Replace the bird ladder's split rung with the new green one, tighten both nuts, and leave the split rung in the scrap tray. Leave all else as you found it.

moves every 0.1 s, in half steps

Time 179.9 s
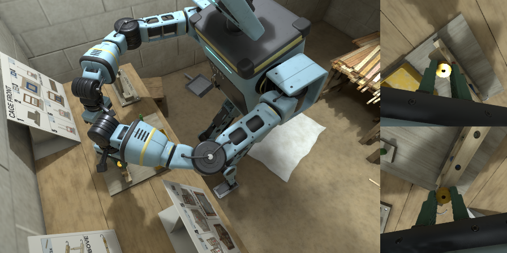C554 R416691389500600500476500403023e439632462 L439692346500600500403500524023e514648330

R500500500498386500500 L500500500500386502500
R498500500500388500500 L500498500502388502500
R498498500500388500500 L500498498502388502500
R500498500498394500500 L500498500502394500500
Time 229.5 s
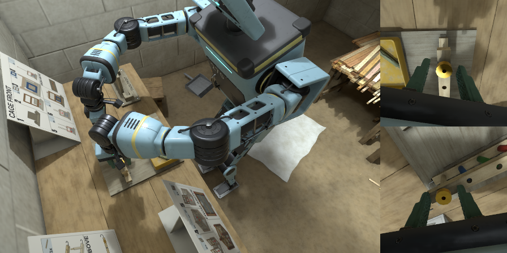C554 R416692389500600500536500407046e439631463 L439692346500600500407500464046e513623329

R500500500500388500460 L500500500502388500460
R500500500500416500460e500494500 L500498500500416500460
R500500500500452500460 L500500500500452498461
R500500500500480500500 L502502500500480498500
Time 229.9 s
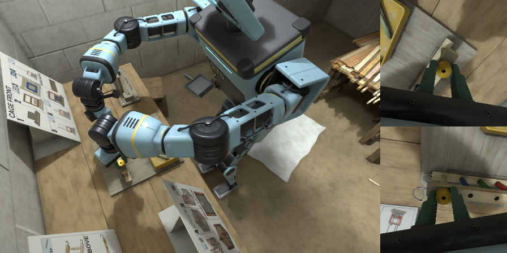C554 R416692389500600500578500437023e439631463 L439692346500600500438500422024e513622329

L502502500500494500500
hold
hold
R500500500500500500500
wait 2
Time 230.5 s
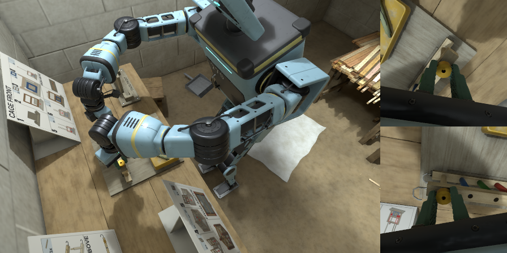C554 R416692389500600500579500438023e439631463 L439692347500600500438499421023e513622329

R500498500500546500500 L500502500500548500500
R500498500500594500500 L500500500500594500500
R500498500500612500500 L500500500500612500500
R500498500500612500500 L500500500500614500500
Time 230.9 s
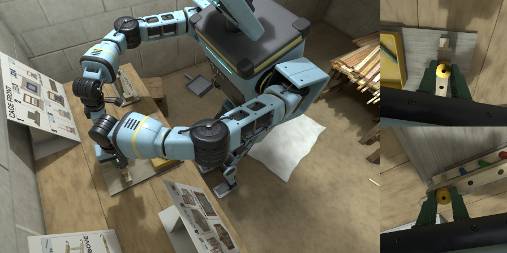C554 R417692389500600500525500403023e439631463 L439692346500600500403500476023e513623328

R500498500500614500500 L500500500500614500500
R500498500500614500500 L500500500498612500500
R500500500500614500500 L500500500498614500500e502502500
R500500500500614500500 L500500500498614500500
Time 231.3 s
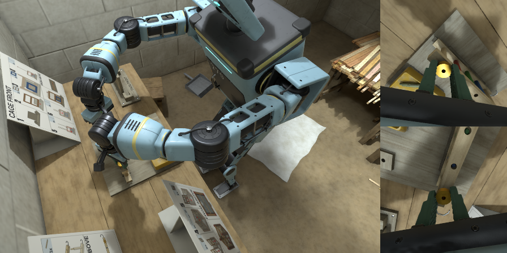C554 R417692389500600500444500417023e439631463 L439692346500600500417500556023e513625328

R500500500500614500500 L500500500498612500500
R500500500502614498500e502492498 L500502500498614500500
R500498500502614498500 L500500500498614502500
R500498500502612500500 L500500500500612502500
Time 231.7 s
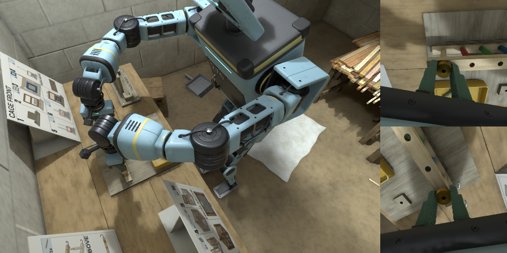C554 R416692389500600500401500487023e439630463 L439692346500600500487500599023e513626328

R500498502502612500500 L500500500500614502500
R500500502500614498500 L500500500498614500500e502502500
R500500502500614498500 L500500500498614500500
R500498500500612498500 L500500500498612502500
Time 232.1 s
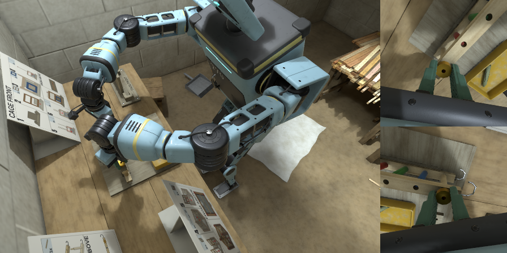C554 R416692389499600500424500565023e439629463 L439692347500600500565500576023e513627328

R500498500500614498500 L500502500498614502500
R500498500500614498500 L500500500500614502500
R500498500500614498500 L498500500500614500500e500498502
R500498500500614498500 L498500498498614500500
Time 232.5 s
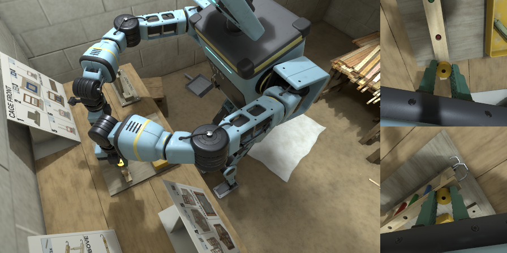C554 R416692389500600500499500600023e439629462 L439692346500600500600500501023e514628328

R502500500500614498500 L498500500498614502500
R502500500500612498500 L500502500500612502500
R502498500500612498500e500490500 L500500500500612502500
R500500500500612498500 L500500500498612502500
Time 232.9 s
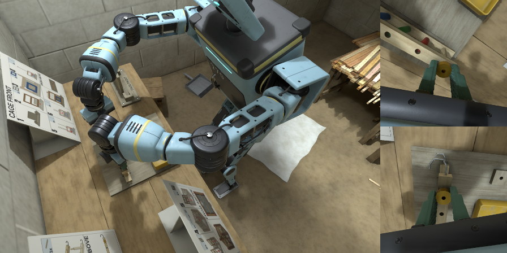C554 R416692389500600500574500567023e439627462 L439692346500600500567500426023e514629328

R500500500500614498500 L500500500498614502500
R500498500500606498500 L498500500500606500500
R502498500500566498500 L498500500500566500500
R502498500500524500500 L500500500500524500500
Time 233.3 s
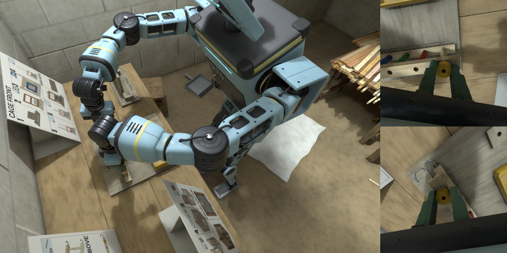C554 R416692389500600500599500512023e439627462 L439692346500600500512500401023e513630328

hold
R500500500
R500500500500498498523 L500500502500498500523
R500498500500496498500 L500498502500496500500
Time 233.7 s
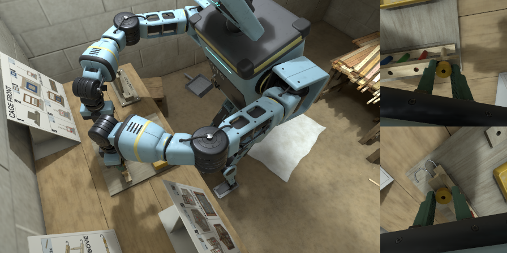C554 R416692389500600500599500513036e439627462 L439692347500600500513500401033e513630327

R500496500500484500500 L500496500500484500500
R500496500500446500500 L500496498500446500500
R500498500500408500500 L500498500500408500500e500490502
R500500500500390500500 L500500500500390500500
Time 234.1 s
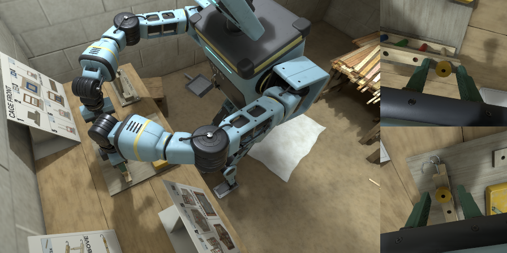C554 R416691389500600500582500557046e439627462 L439691346500600500557500418046e513629328

R500500500500386500500 L500500500502386500500
R500502502500386500500 L502502500502386500500
R500500500498386500500 L500500500500386500500
R500500500498388500500 L500498500500388500500
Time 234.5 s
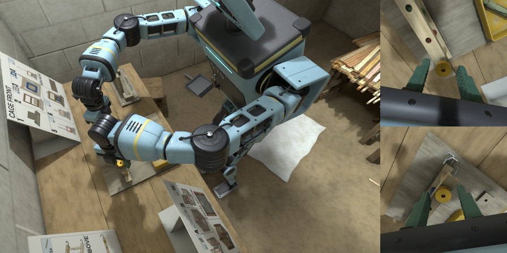C554 R417691389501600500511500599046e439628463 L439692346500600500599500489046e514628328

R500500500500386502500 L500500502500386500500
R500500500500384502500 L500500500500384500500e502492500
R500500500500386500500 L500500500500386500500
R500500502500386500500 L500500500502386500500
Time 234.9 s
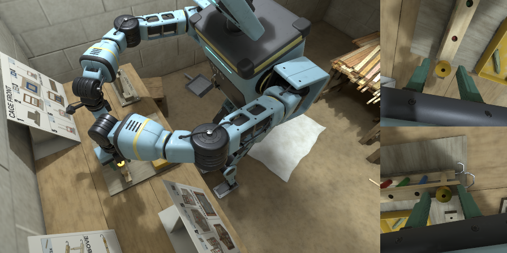C554 R416691389500600500433500574046e439629463 L439691347500600500574500567046e513627328

R498500500500386500500 L500500500502386502500
R500502500500386500500e500498500 L500500498500386500500
R500500498498386500500 L500500500500386500500
R500498500498384500500 L500500502500384500500e498488502
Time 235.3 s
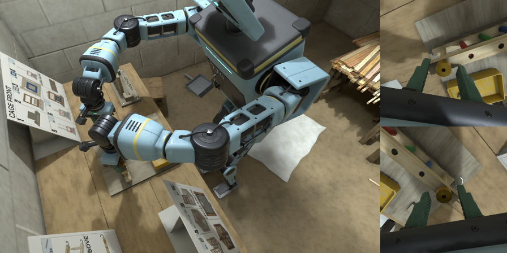C554 R416691389500600500400500498046e439629463 L439692346500600500497500600046e513627328

R500500502500386500500 L500500500500386500500
R500500500500386500500 L500500500502386500500
R500500498500388500500 L500500500502386500500
R500500500500386500500 L500500500500386500500
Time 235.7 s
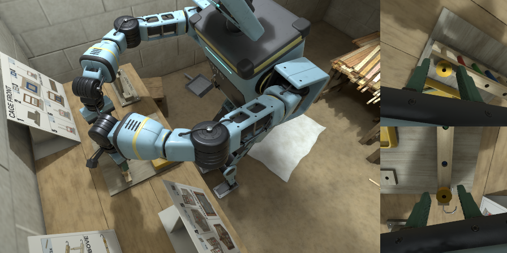C554 R416691389500600500436500423046e439630463 L439692346500600500423500564046e513625328

R500500500500386500500 L500500500500388500500
R500500500500386500500 L500500500502386500500
R500500500500386500500 L500500500502386500500e499488504
R500500500500388500500 L500500500500388500500
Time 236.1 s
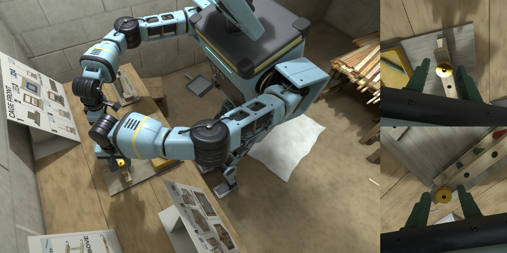C554 R416691389500600500515500401046e439631463 L439691346500600500401500485046e513623328

R500500500500386500500 L500498500500386500500
R500502502500388500460 L502502500502388500460
R500500500500418500460 L500500500502418500460
R500500500500454500461 L500500500500452500460
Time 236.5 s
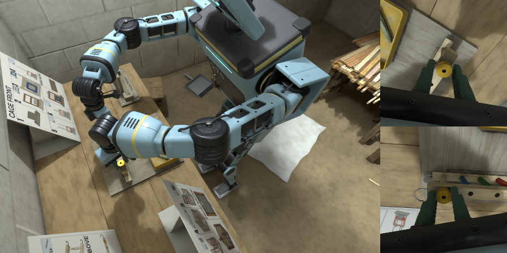C554 R416691389500600500575500434024e439632463 L439691346499600500434500425025e513622329

R500500500500478500500 L500500500500478500470
hold
hold
hold
hold
